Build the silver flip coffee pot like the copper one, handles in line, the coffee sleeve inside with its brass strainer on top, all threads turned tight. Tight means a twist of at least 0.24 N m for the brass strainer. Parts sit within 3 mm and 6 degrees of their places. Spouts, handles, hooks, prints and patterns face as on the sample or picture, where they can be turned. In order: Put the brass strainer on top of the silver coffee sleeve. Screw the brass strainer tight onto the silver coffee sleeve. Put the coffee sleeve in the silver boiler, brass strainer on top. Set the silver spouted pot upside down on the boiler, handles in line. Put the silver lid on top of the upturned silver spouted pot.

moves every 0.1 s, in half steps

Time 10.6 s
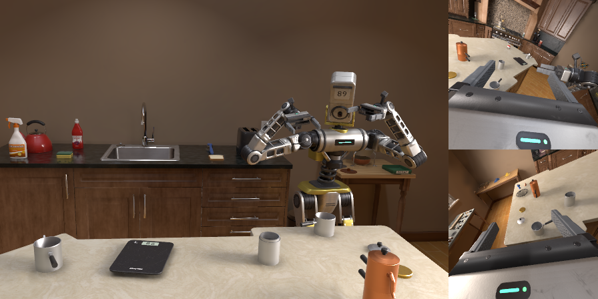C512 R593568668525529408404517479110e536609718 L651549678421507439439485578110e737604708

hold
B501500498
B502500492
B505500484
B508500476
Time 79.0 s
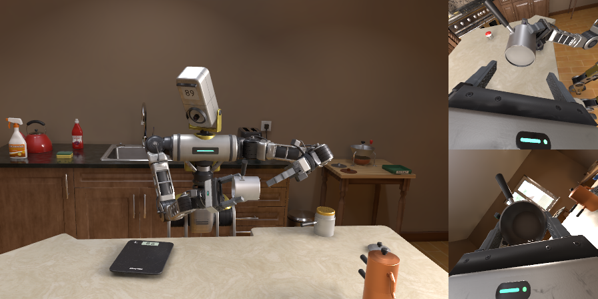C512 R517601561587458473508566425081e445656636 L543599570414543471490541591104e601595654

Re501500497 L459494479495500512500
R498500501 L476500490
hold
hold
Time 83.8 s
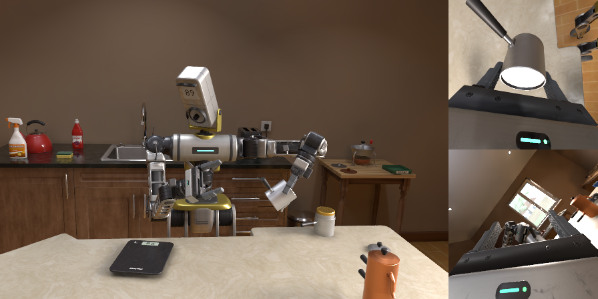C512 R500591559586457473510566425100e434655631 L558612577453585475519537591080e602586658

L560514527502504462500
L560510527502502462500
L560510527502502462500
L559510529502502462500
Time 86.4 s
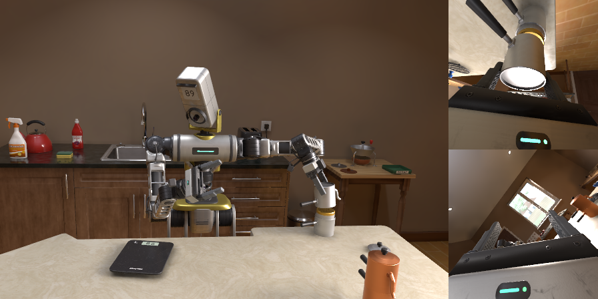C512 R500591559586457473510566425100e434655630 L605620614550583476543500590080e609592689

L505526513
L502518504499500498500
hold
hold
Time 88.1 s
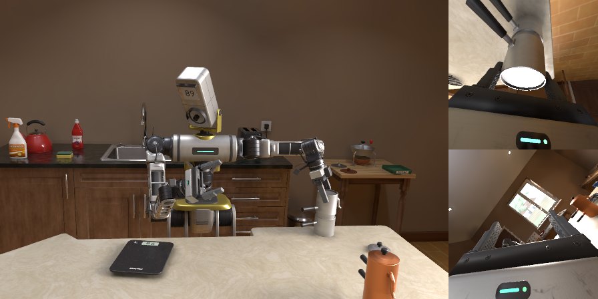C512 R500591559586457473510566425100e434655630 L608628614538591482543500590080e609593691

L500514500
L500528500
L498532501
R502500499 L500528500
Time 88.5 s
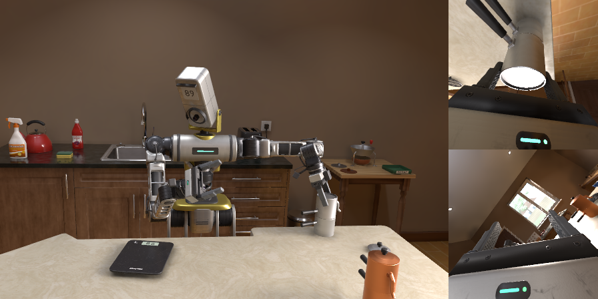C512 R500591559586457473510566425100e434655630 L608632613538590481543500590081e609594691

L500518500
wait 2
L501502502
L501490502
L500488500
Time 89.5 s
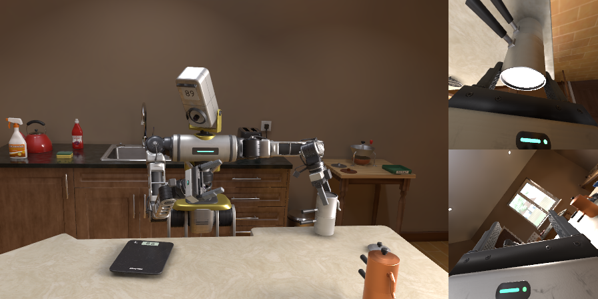C512 R500591559586457473510566425100e434655630 L608631614538591482543500590080e609594691

hold
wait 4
L497504499
L498510501500500500520
L500510500
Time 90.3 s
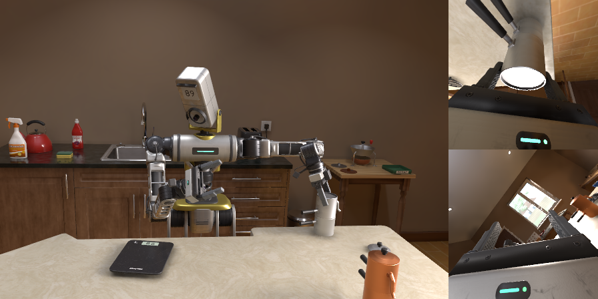C512 R500591559586457473510566425100e434655630 L608632613538591482543500590094e609594691

hold
L500502500
L498496501
L491478505
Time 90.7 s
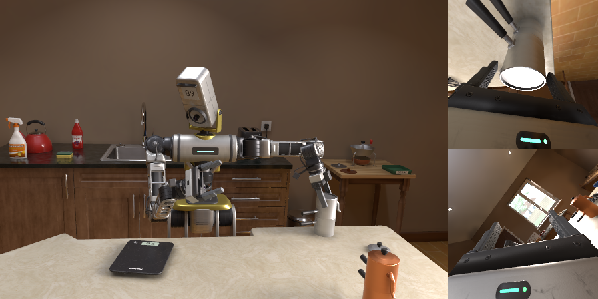C512 R500591559586457473510566425100e434655630 L608632614538591482543500590100e609594691

L485460506
L492446498499498498500
L507446483498496496460
L534466459499494494460e495478462
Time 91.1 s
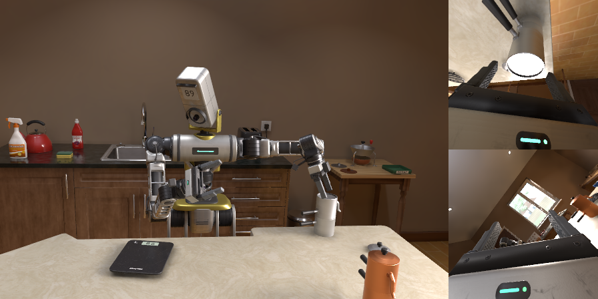C512 R500591559586457473510566425100e434655630 L606623613539590482542501591100e609592688

L560488438498492492460
L575502428498490492487
L580512425498490492500
L582514424495490491500
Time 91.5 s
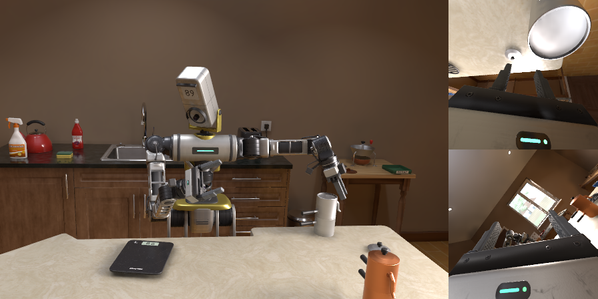C512 R500591559586457473510566425100e434655630 L621621599545588484535499594048e608588677

L580520425495492491500
L575538432497490490500
L565558440496490488500
L548578458496490488500
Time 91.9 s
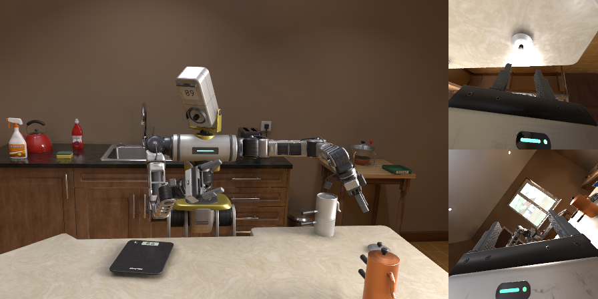C512 R500591559586457473510566425100e434655630 L637628585552584486528499596048e604588664

L530586475495492491500
L515580490497494495500e495520487
L505564497498496496500e497512490
L500536500
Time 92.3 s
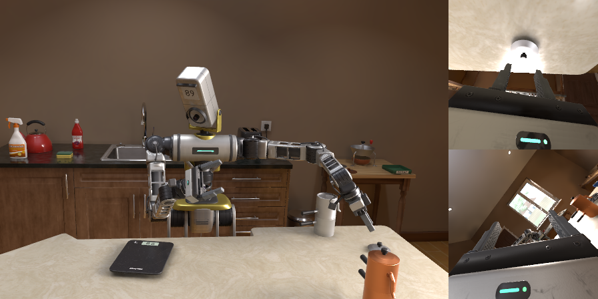C512 R500591559586457473510566425100e434655630 L641644581556582487523500597048e603592660

hold
hold
hold
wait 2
L500502500
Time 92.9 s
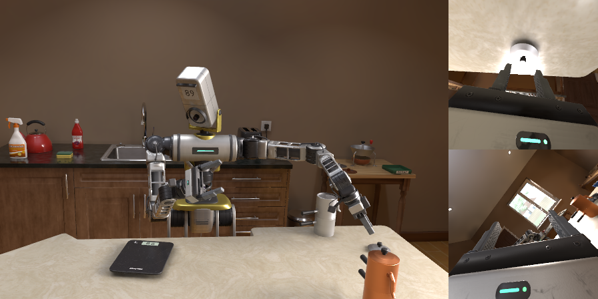C512 R500591559586457473510566425100e434655630 L641646581556582487523500597048e603592660

hold
L500502500
hold
hold
L511512499500502504500
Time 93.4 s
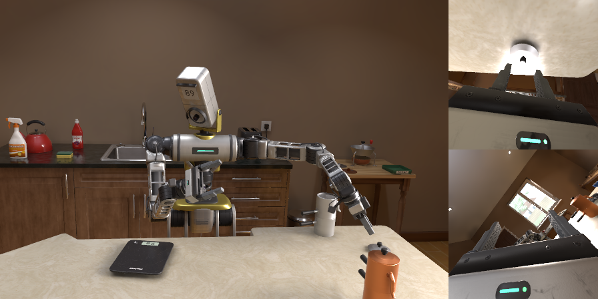C512 R500591559586457473510566425100e434655630 L641646581556582487523500597048e603592660

L522524495503504510500
L530536493504506512500
L531542490501506511500
L526540493501504506500
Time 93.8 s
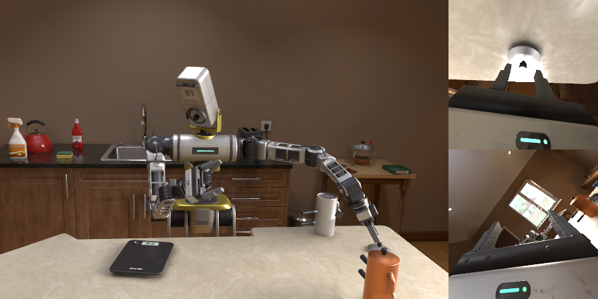C512 R500591559586457473510566425100e434655630 L648654580549586486527500596048e602595657

L519532494
L513526495500500500500
L510520497
L506510499
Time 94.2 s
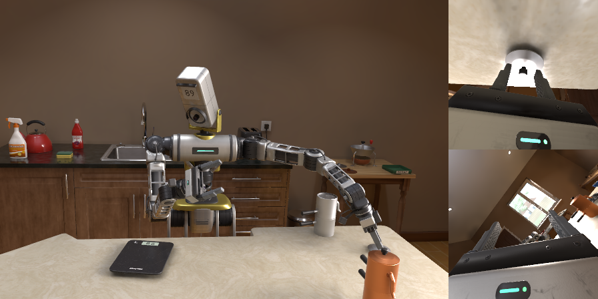C512 R500591559586457473510566425100e434655630 L650660579548586486527500596048e600598653

hold
L500500500
L500500500500500500460
L500500500500500500460
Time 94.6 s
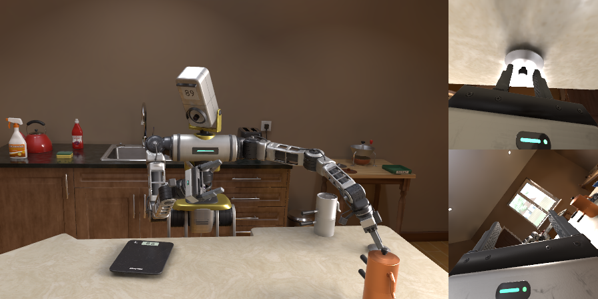C512 R500591559586457473510566425100e434655630 L651660579549586486527500596025e600598653

L500500500500500500460
hold
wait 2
L500476500
L500450500
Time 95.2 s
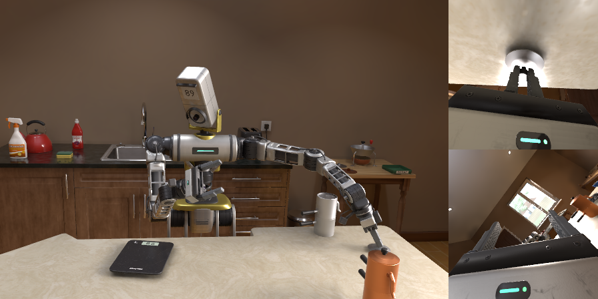C512 R500591558586457473510566425100e434655630 L651658579549586486527500596016e600597654

L500422500
L500404500
L496394502
L492394507500502500500
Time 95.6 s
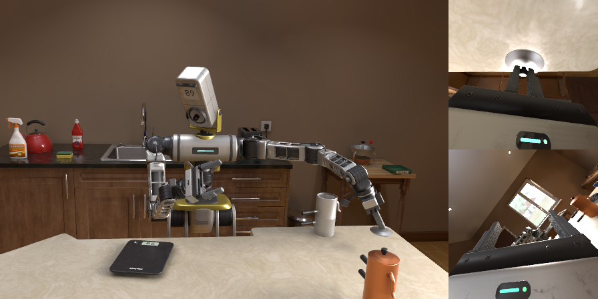C512 R500591559586457473510566425100e434655630 L650639579548586486527500596016e601591655

L481400515500508500500
L467408527500516500500
L449424541500524500500
L435444551500530500500
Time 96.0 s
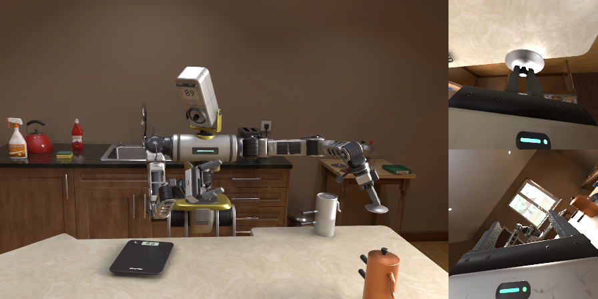C512 R500591559586457473510566425100e434655630 L643619585547586480538501593016e604586665

L423468560502534499500
L418482563501536502500
L418490563501536502500
L423492560501534502500
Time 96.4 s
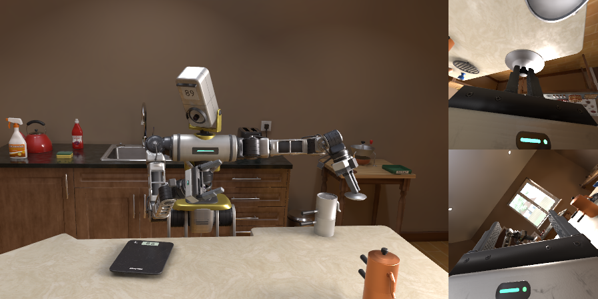C512 R500591559586457473510566425100e434655630 L627614597541586469560500580016e608589683

L435496549501528502500
L453498535501520502500
L476500518
L491500505
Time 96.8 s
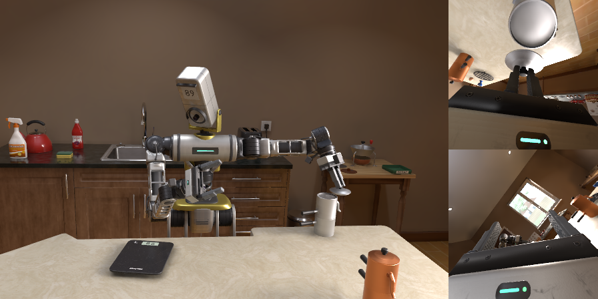C512 R500591559586457473510566425100e434655630 L616613605536586464571500570016e609592691

hold
hold
hold
L487504514500502500500
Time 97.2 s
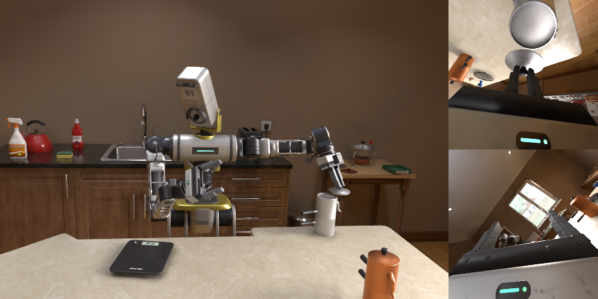C512 R500591559586457473510566425100e434655630 L616613605535586464571500570016e609592691

L471506527
L461508537
L460514540
L472522529
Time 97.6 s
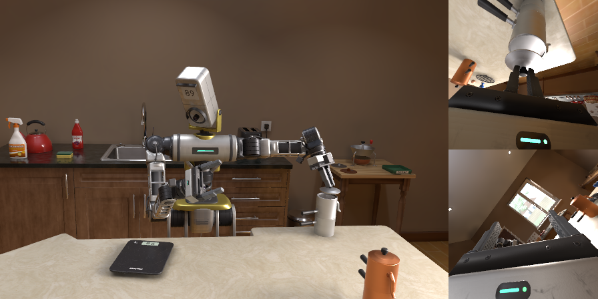C512 R500591559586457473510566425100e434655630 L608615613535586463572500570016e608594696

L486528512
L496526502
L500522500500502500500
L500516500
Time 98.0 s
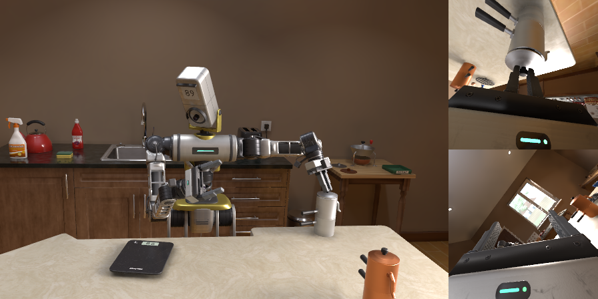C512 R500591559586457473510566425100e434655630 L607620613535586463572500569016e608596699

L501512502
L500506500
L500504500
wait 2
L500504500500500500532
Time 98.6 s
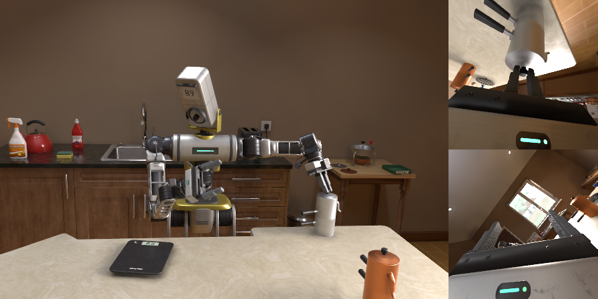C512 R500591559586457473510566425100e434655630 L607621613535586463572500569016e608596700

hold
L500504500
hold
L496490505
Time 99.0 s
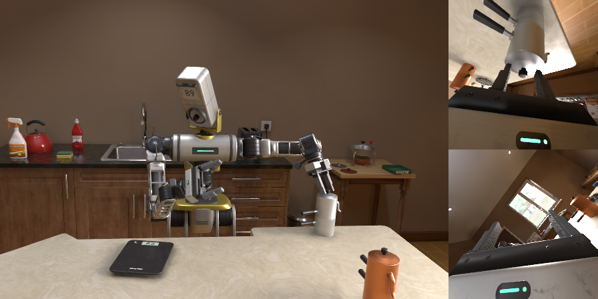C512 R500591559586457473510566425100e434655630 L607622614535586463572500569048e608596700

L488470511
L472450515
L454436516
L438434507
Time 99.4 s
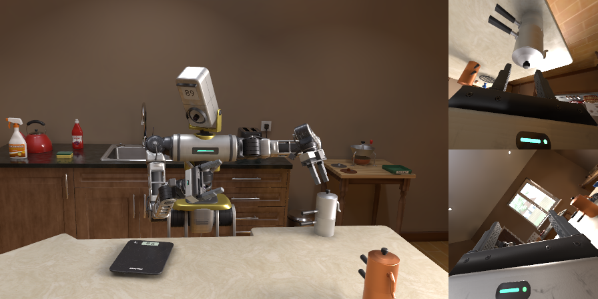C512 R500591559586457473510566425100e434655630 L600610617535586463572501569048e608594697

L425442493
L426456485e497458436
L437468484e496460446
L460480490e493470463
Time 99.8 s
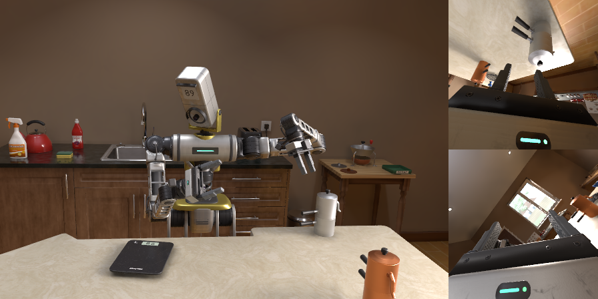C512 R500591559586457473510566425100e434655630 L586602614535586463572500569048e608586685

L481492494501500502500
hold
hold
hold
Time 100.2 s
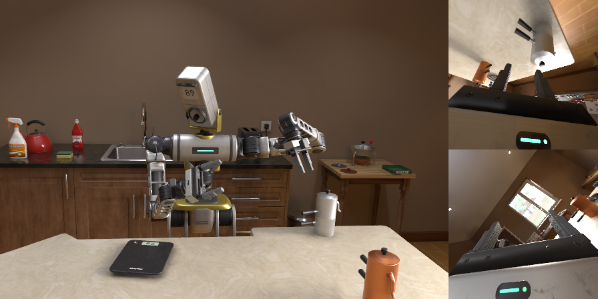C512 R500591559586457473510566425100e435655630 L584601613535586463572500569048e608585682

hold
hold
hold
hold
